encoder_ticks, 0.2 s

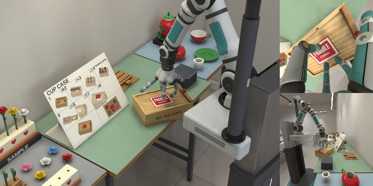R joints 5 28 126 -2 22 -161, 488 -43 118, 6 -2 -100, -92 38 -7, 54, tips 0 -35 147, 112 -37 129, 20 28 147, -20 28 147, -111 -36 131. Torso joints 753. Base. Camera -714 1315 1435, 58 -57 -59, -70 -71 -1
2108,2362,3483,2024,2303,219,54,0,-35,147,112,-37,129,20,28,147,-20,28,147,-111,-36,131,753,0,0,2048

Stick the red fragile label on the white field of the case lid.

2113,2273,3507,2029,2368,209,74,0,-46,147,112,-37,129,27,37,147,-27,38,147,-113,-37,128,753,0,0,2048
